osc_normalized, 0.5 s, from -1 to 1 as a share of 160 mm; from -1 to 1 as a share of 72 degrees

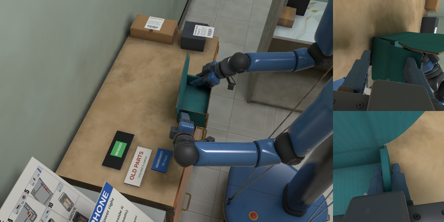R 506 -99 28, 73 2 -68, 7 -100 5, 14. L 498 160 80, 23 -83 -52, -10 -55 83, 56. Base. Camera 379 818 1040, 16 -58 -80, -96 -27 1

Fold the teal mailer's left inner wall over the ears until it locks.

[0.000, 0.000, 0.000, 0.000, 0.000, 0.000, 0.89, 0.046, -0.345, -0.046, 0.254, -0.194, 0.046, -0.29, 0.000, 0.000, 0.000]
